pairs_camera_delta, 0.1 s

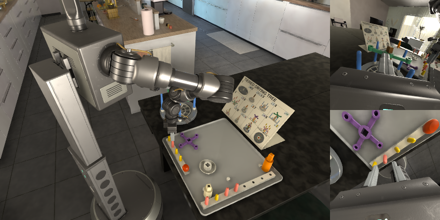R 42 144 1145, 5 77 64, -1 64 -77, 39. L 23 -156 1402, 88 26 -39, -47 58 -66, 0. Base. Camera 1753, -5 -77 -64

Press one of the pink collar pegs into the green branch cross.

R: position x=+1 y=+23 z=+19 rotation rx=-0.1 ry=+0.6 rz=+0.0 | L: position x=+0 y=+0 z=+0 rotation rx=-0.1 ry=+0.0 rz=+0.0 grip=+1 | base forward=+0 left=+0 turn_left=+0.0
